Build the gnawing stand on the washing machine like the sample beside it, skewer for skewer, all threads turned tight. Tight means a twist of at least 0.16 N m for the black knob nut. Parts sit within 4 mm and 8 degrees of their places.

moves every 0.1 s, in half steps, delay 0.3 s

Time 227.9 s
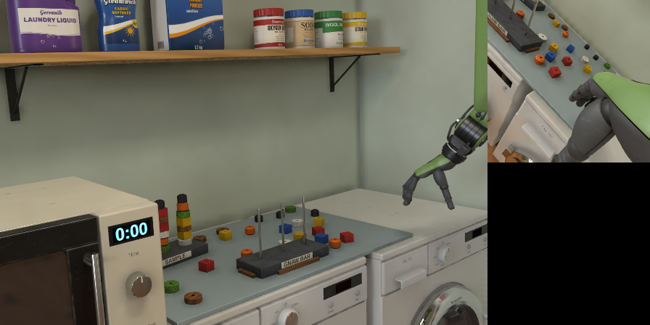C509 R621592605500600500417500556096t515488623i521606624m504606625r487607622e681487570

hold
Rm500498500
Ri498500500m500481499r500489501
Ri496500500m500456485r500458494
Ri495500500m502444462r502436467
Rm502458456r503448447
Ri498500500m502481468r502477457
Rr501496478
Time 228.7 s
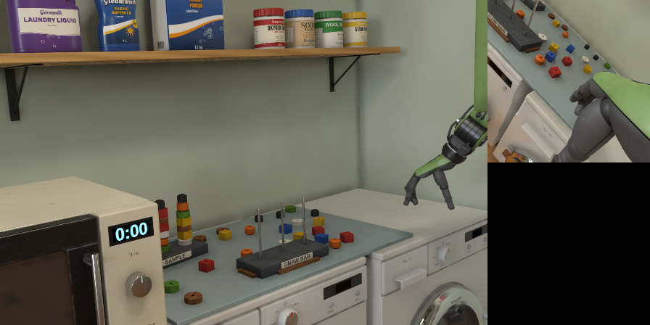C509 R621592605500600500417500556092t515488623i519606624m504585623r487591622e681487570

Rm500499494r500499493
Rt500501500i500499500m500500495r500500495
R489490509497500503500t500509501i499491501r500501496
R473474522494498510500t500513501i500488501
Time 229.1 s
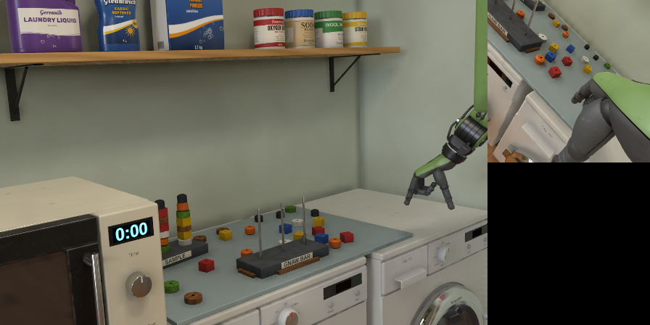C509 R621592605500600500417500556072t515488623i516605624m506543578r490540571e681487570

R456454536490498518500t500515501i500485501
R447436544486498522500t500513500i500486500
R443422548483498525500t500502500i500497500
R444410547482496527500t500513500i500488500m500500499r500500499
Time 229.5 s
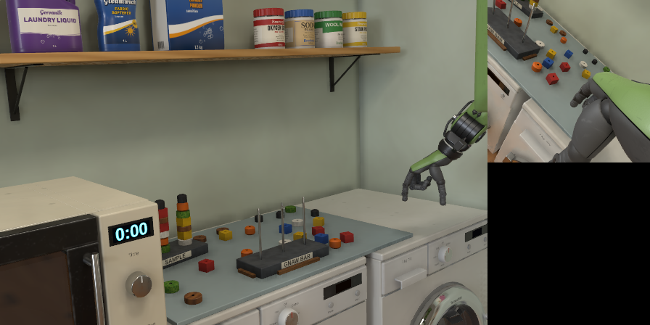C509 R617588608495600497417497556056t515498624i515595625m506543574r490540566e679485571

R448402542483498525500t500505500i500497500m500500501r500499500
R452398541485498524500t500514499i500487499m500500499r500500499
R456396536485500524500t501526495i502476495m500500497r500500497
R459394533485500524500t500498500i500503500m500501500r500500501
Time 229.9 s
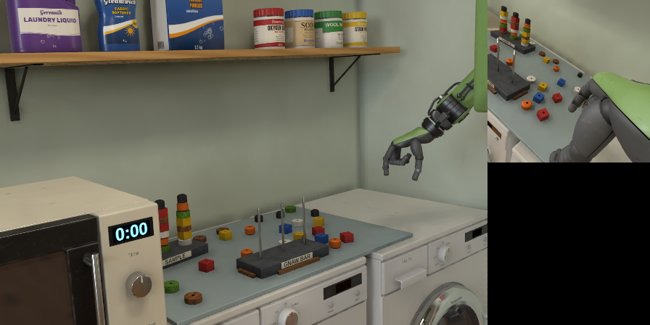C509 R604570618477596484417489555038t515510625i515582626m506543574r490540566e674480575

R464392530486502522500m500500501r500500501
R469390526487502521500r500500502
R472394523489502519500m500500501
R476404519490504518500
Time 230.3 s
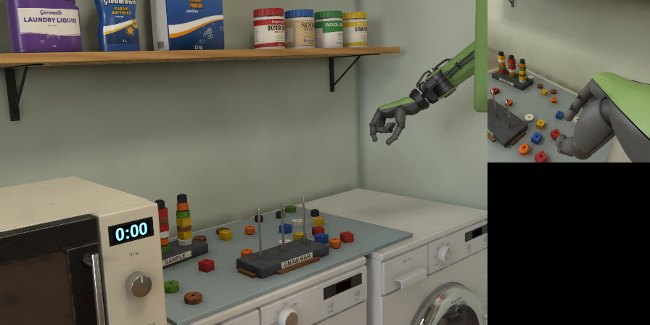C509 R594547625461588474420481556020t516523623i516572624m506544573r490540565e670474577

R482424511493502515500
R488442508497502510500
R493466505498502506500
R496486502
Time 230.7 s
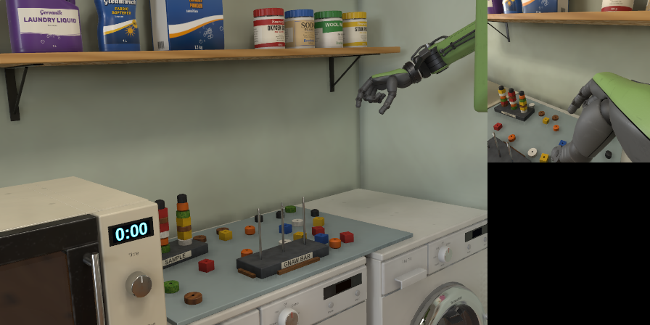C509 R588525630449579468424475560037t515511624i515582625m506544574r490540566e669469577

hold
hold
hold
R501500498
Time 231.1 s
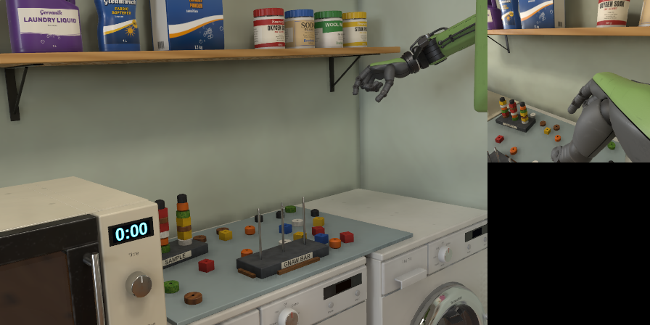C509 R586519631446577467425473561037t515511624i515582625m506544574r490540566e669467576

hold
R500504500
R500512500e501514498
R498520499e500522500
R500524500e500528500
R500530500e500532500
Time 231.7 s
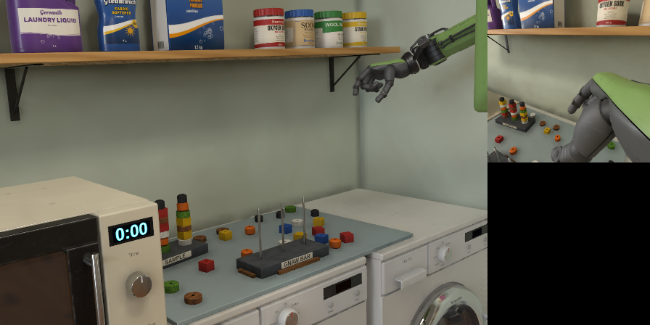C509 R586519631445577467425473561037t515511624i515582625m506544574r490540566e669467576

R500538500e501540498
R498546499e501546498
R498550499e503548500
R500552500e503550500
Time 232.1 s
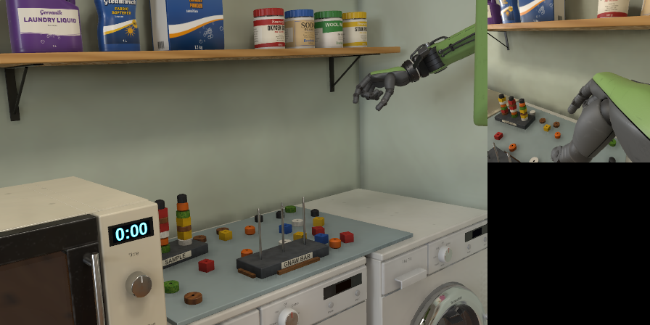C509 R586526631445577467425473561037t515511624i515582625m506544574r490540566e669472576

R500550500e503548500
R500546500e501546498
R497546500e500546500
R497544500e500544500
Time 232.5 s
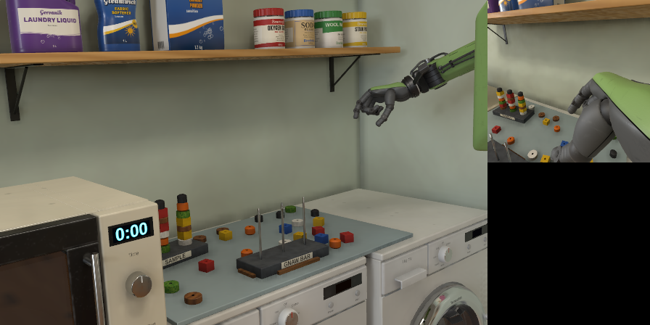C509 R586537630445577467426473561037t515511624i515582625m506544574r490540566e670483576

R499542502e500544500
R499542502e500544500
R500544500e500546500
R500546500e501546498
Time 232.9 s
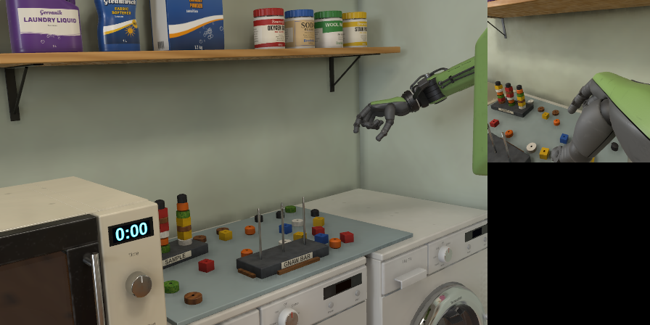C509 R586546630445577467426473561037t515511624i515582625m506544574r490540566e670493576

R500546500e501546498
R497546500e501546498
R497546500e501546498
R500546500e501546498
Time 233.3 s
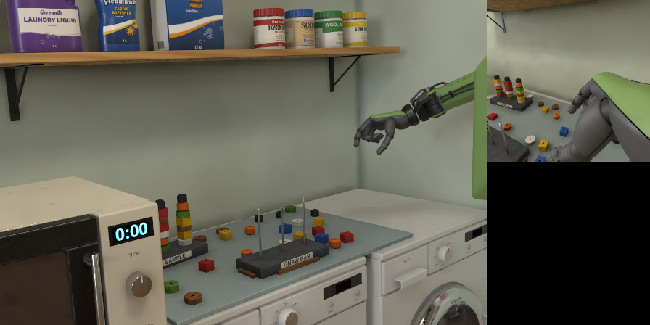C509 R586557630445577467425473561037t515511624i515582625m506544574r490540566e670503576

R500546500e501546498
R499546502e500546500
R499546502e500546500
R499544502e500546500
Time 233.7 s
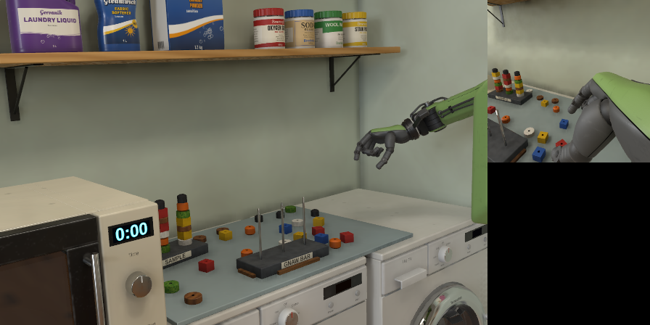C509 R586567630445577467425473561037t515511624i515582625m506544574r490540566e670513576

R500544500e500544500
R498542499e500544500
R497544500e500546500
R499546502e501546498
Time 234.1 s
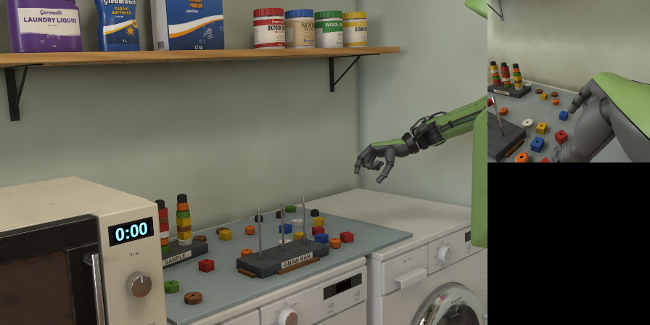C509 R586577630445577467426473561037t515511624i515582625m506544574r490540566e670523576

R500546500e501546498
R500544500e500546500
R500544500e500546500
R499546502e501546498
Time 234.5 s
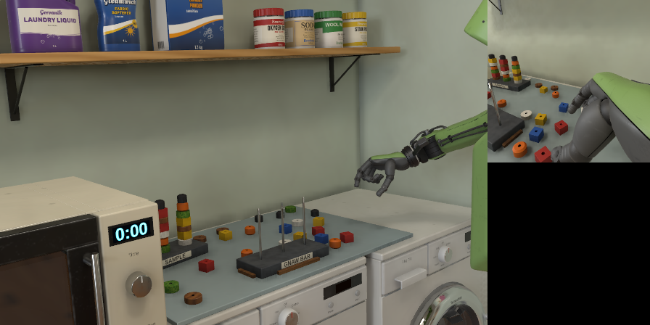C509 R586587630445577467426473561037t515511624i515582625m506544574r490540566e670533576

R499546502e501546498
R498544499e500546500
R498538499e500542500
R500530500e500538500
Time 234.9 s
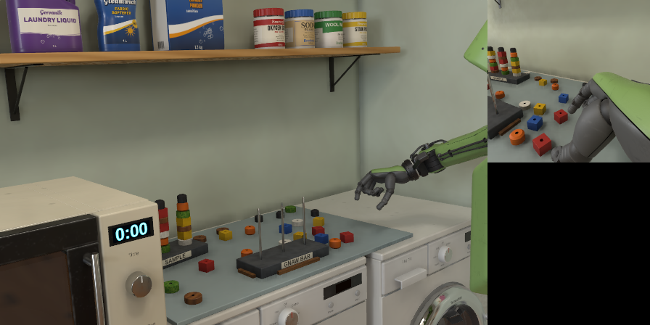C509 R586597630445577467426473561037t515511624i515582625m506544574r490540566e670543576

R500524500e500528500
R500516500e500520500
R500510500e500512500
hold
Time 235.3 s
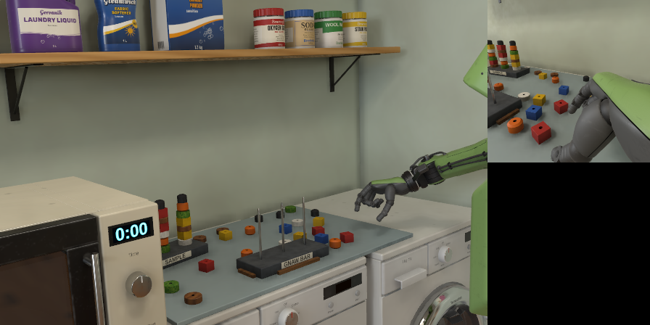C509 R586604631445577467425473561037t515511624i515582625m506544574r490540566e669552576

hold
hold
B501500498
B504500491
B509500480
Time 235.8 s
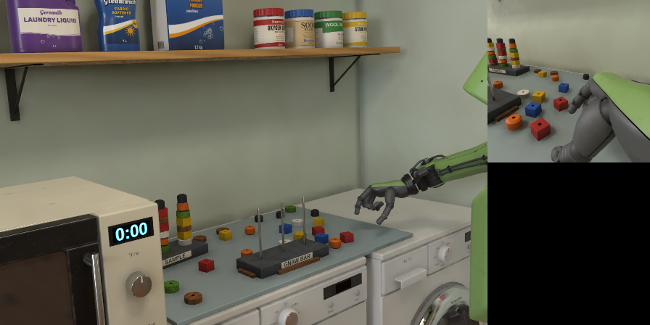C509 R586606631445577467425473561037t515511624i515582625m506544574r490540566e669554576

B515500468
B520499458
R502500501 B524499449
B528499442
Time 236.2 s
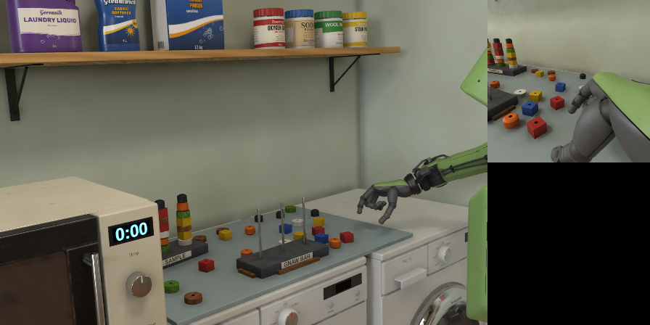C509 R590606632445577468427473563037t515511624i515582625m506544574r490540566e671554576

B531498435
R500502500 B534498428
B536497425
B537497422
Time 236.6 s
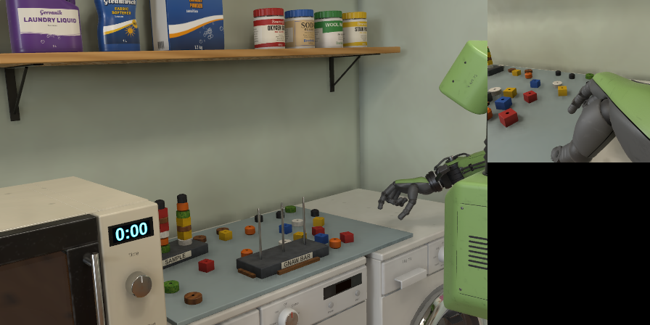C509 R608606642441577477437473573037t515511624i515582625m506544574r490540566e680554574

B538497421
B538497424
R500500500 B536497425
B534498429
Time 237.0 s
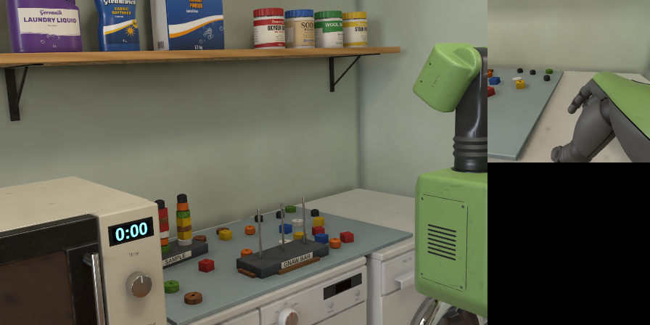C509 R640606651437577491455473585037t515511624i515582625m506544574r490540566e694554568

B532498435
B529498440
B524498448
R498498499 B520499459
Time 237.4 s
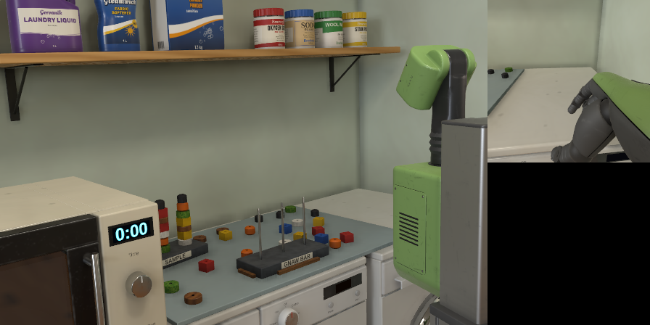C509 R668606653436577504474473593037t515511624i515582625m506544574r490540566e706554560

B515499469
B511499478
R497500500 B505499488
R496500499 B501499498
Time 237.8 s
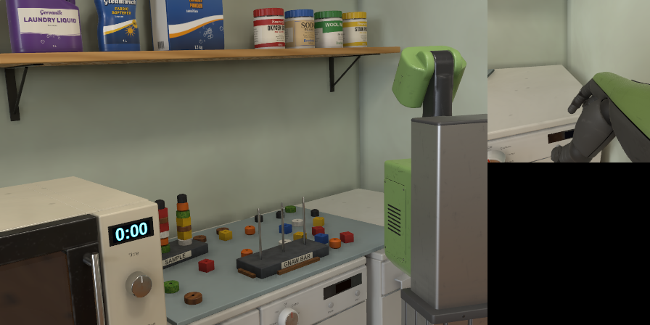C509 R694606649438577516491473596037t515511624i515582625m506544574r490540566e713554552

B500499507
R498498499 B500499515
R499500502500500500500 B500499524
B500499532
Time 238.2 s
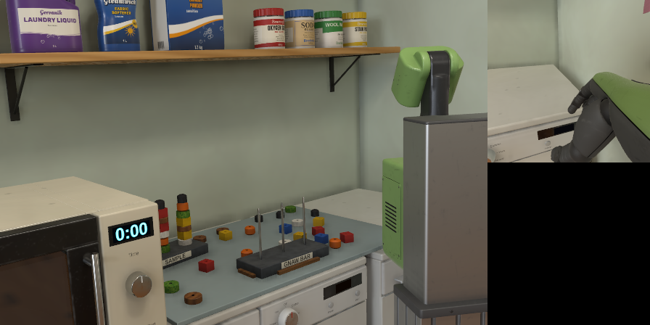C509 R700606648439577518495473596037t515511624i515582625m506544574r490540566e715554550

R497500500 B500499539
B500499546
R497500500 B500499552
B500499558
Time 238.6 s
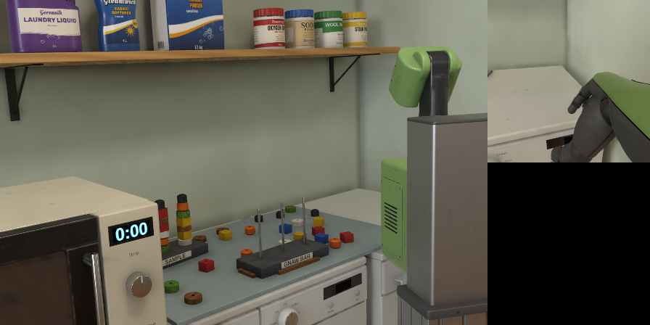C509 R689606655438577514489473596037t515511624i515582625m506544574r490540566e711554558

R497498500 B500499563
B500499568
B501499573
R498500499 B501499576
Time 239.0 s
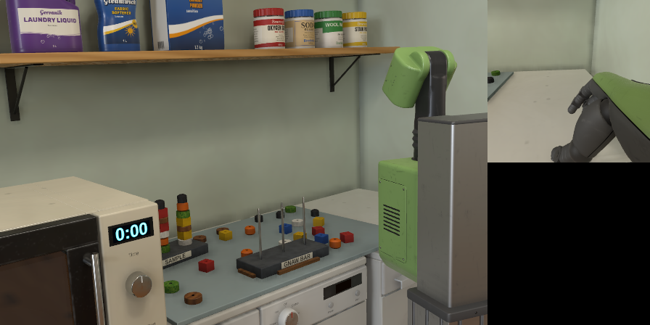C509 R664606667436577504474473593037t515511624i515582625m506544574r490540566e702554575

B501499579
R498500499 B500499581
B500499583
B501499584
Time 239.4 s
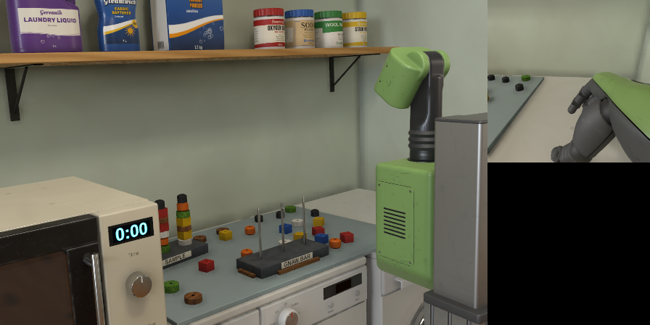C509 R632606677437577492457473586037t515511624i515582625m506544574r490540566e683554597

B501499583
B501499583
B501499581
B501499578
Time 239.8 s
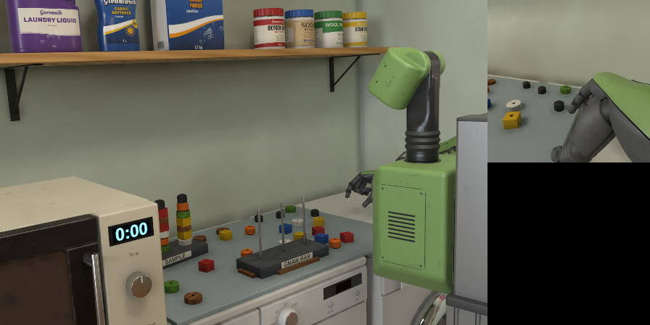C509 R588606681440577477437473573037t515511624i515582625m506544574r490540566e657554616

B501499575
B501499571
B501499566
B501499561
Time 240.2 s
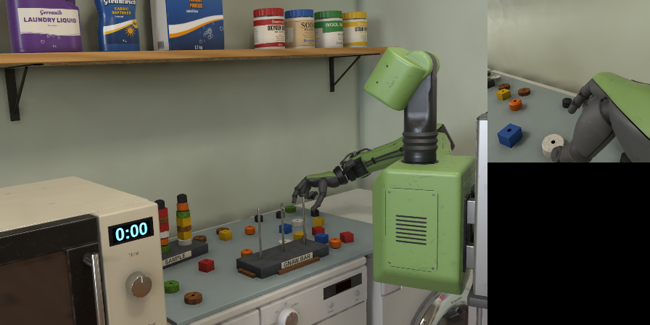C509 R544606674448577463421473555037t515511624i515582625m506544574r490540566e628554627

B501499555
R502500501 B501499550
B501499543
B501499536
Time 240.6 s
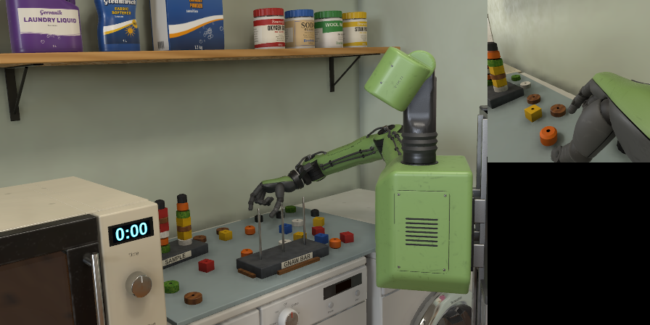C509 R506606658458577452410473535037t515511624i515582625m506544574r490540566e602554631

B501498528
B501498520
R502500501 B501498513
R503500503
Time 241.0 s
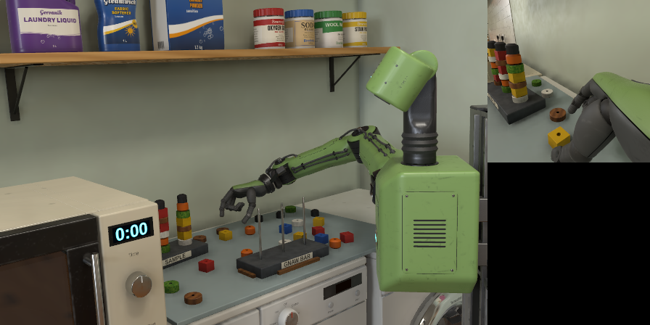C509 R486606644465577447406473523037t515511624i515582625m506544574r490540566e584554631

hold
hold
hold
hold
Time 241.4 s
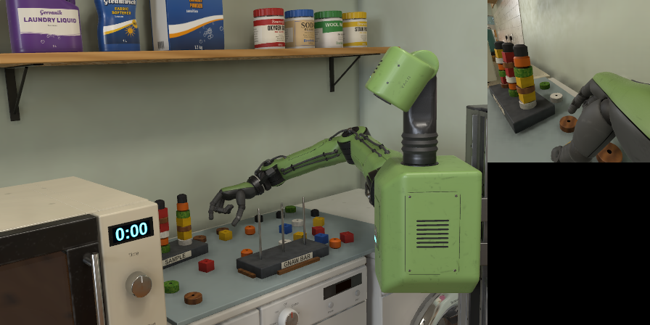C509 R480606640467577445406473519037t515511624i515582625m506544574r490540566e578554631

R498502514502506491500 B500500500
R497504531503512484500
R493506544505516478500
R494508553508520472500
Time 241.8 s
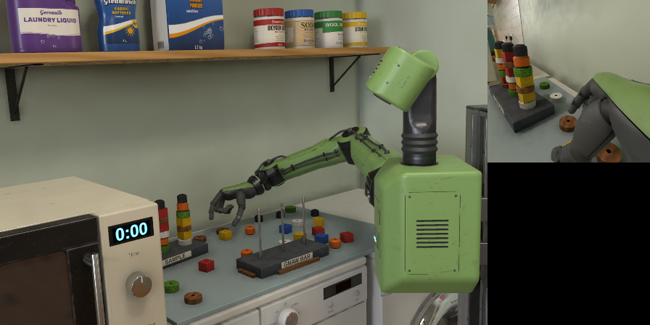C509 R480606640467577445405474520037t515511624i515582625m506544574r490540566e579554631

R494508553508520472500
R492506546507518477500
R492508538506516481500
R494506529506512487500
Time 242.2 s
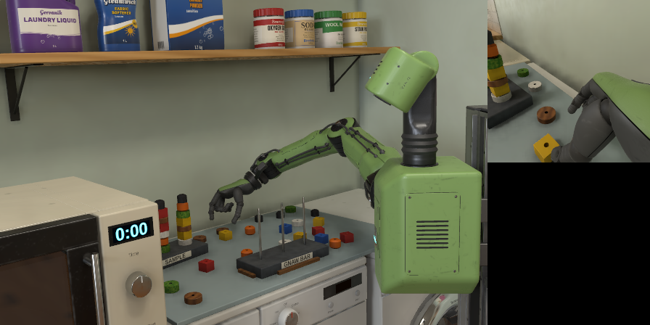C509 R479608651475585453406490531037t515511624i515582625m506544574r490540566e571548629

R497502516
hold
hold
R498500499
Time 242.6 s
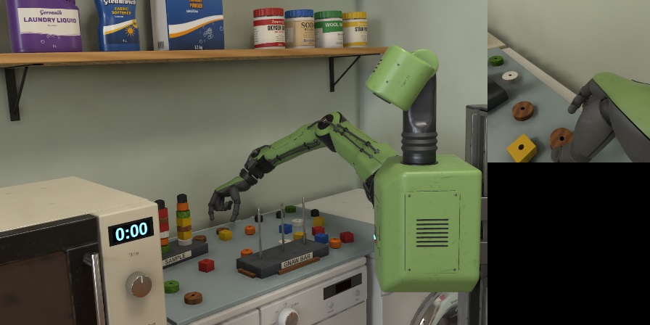C509 R478610658481589458409500541037t515511624i515582625m506544574r490540566e563543626

R498504499
R498516496498502499500
R498528493498506499500
R500534494500510500500
R501530496502510501500
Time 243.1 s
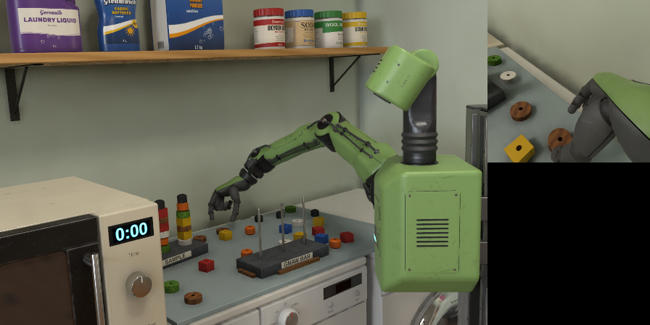C509 R478610659481589459409499541037t515511624i515582625m506544574r490540566e562543626

R503520497
R500508500500502500500
hold
hold
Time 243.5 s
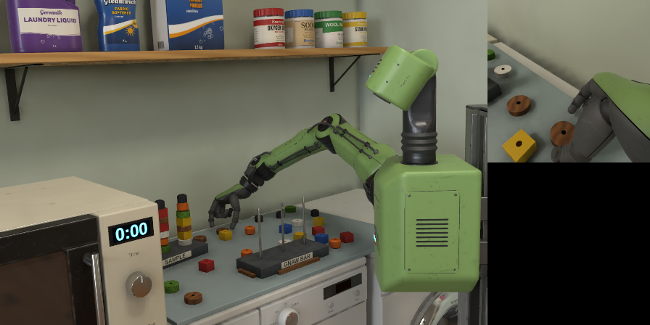C509 R478616658479589460411500546037t515511624i515582625m506544574r490540566e563545627

R500500500
R500504500
R500506500500502500500
R499506502500504500500
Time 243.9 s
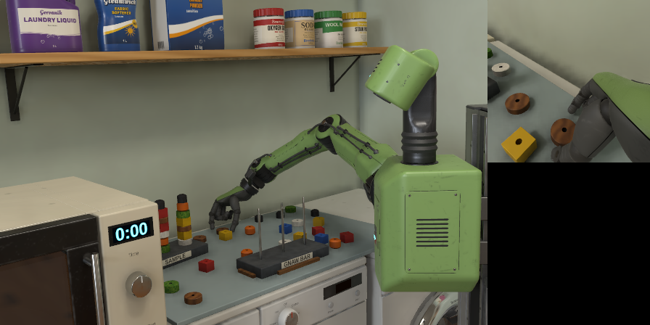C509 R478617657479589460412500547037t515511624i515582625m506544574r490540566e563545627

R501506498
R501510498500502500500
R500508500500504500500
R498500499500500500500
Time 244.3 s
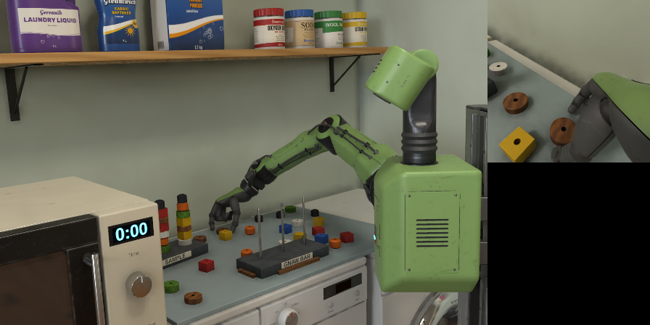C509 R478619658478589460413500549037t515511624i515582625m506544574r490540566e563546627

Rt499501500
hold
Rt499501500
hold
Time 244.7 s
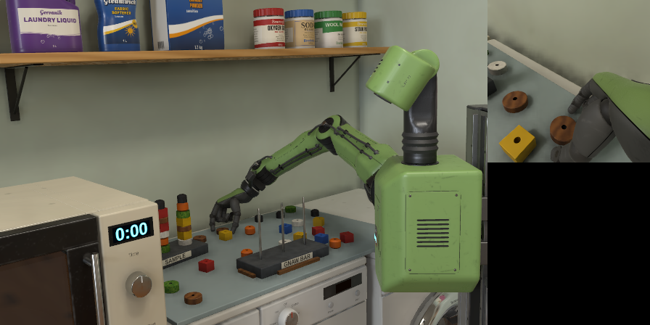C509 R478619658478589461413500549037t516511624i515582625m506544574r490540566e563546627

hold
Rt500505500i500495500
hold
R500498500i500495500
Rt500504500i500495500
R500498500500500500500t500504500i500495500
Rt500504500i500495500
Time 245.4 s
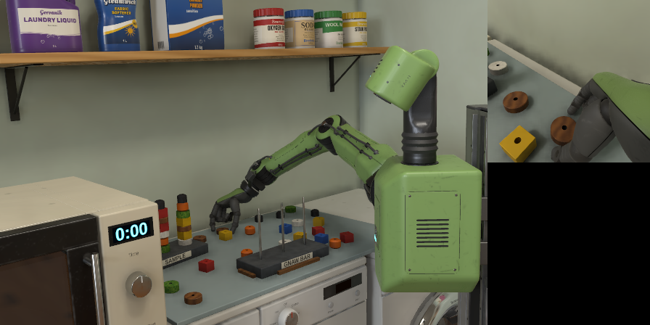C509 R478619658478589461413500549034t515513624i515579625m506544574r490540566e563546627

Rt500504500i500496500
Rt500504500i500496500
Rt500504500i500496500
Rt499500500i499500500
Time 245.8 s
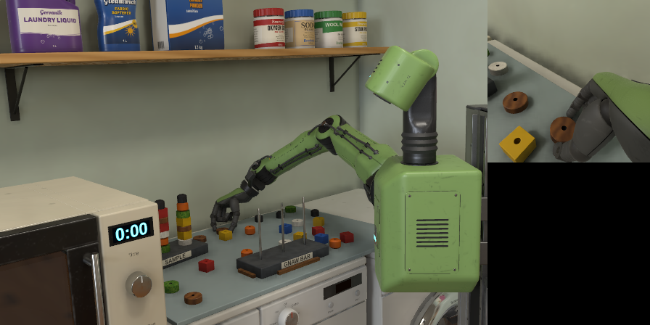C509 R478619658478589460413500549026t515518624i515573625m506544574r490540566e563546627

Rt500505499i500495499m500500499r500500499
Rt500509498i501491498m500500497r500500497
Rt501512497i502488497
Ri502488497m500500497r500500497
Rt501513498i501487497m500500497r500500497
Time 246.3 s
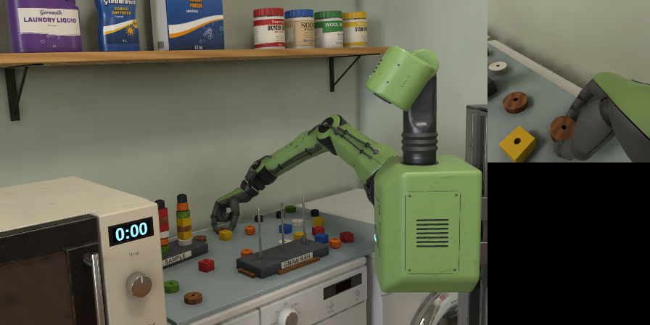C509 R478619658478589460413500549023t515520624i515571625m506544574r490540566e563546627

Rm500500497
Rm500500497r500500497
Rm500500497r500501497
R500496497500498500500
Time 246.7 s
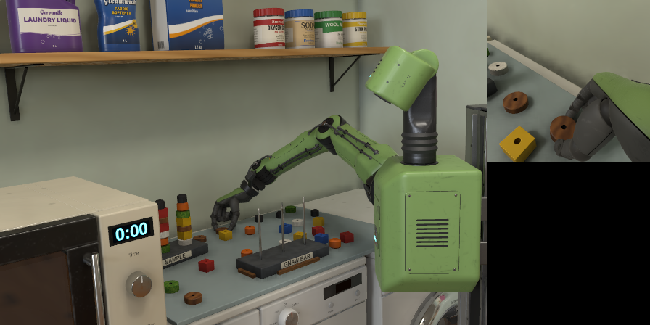C509 R478619658478589460413500549020t515521624i516570625m506544570r490540562e563546627

R500476497500492500500i502487497m500500497r500501498
R499454492500482500500t500507499i501492499m500500497r500501498
R499448473497474500500i501493499
R501450453494468500500m500501499r500501499
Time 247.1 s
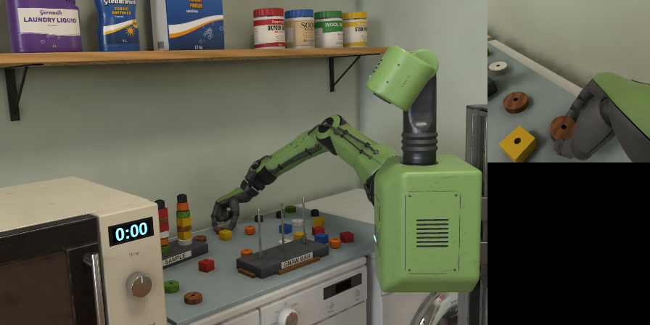C509 R478618658478589460412500548020t515522624i515570625m506544566r490541558e563546627

R503454429493458502500
R507456406493452502500i501492498
R510456393493448502500t501510498i502490498r500501500
R515452387493446502500t501512498i502488498m500500499
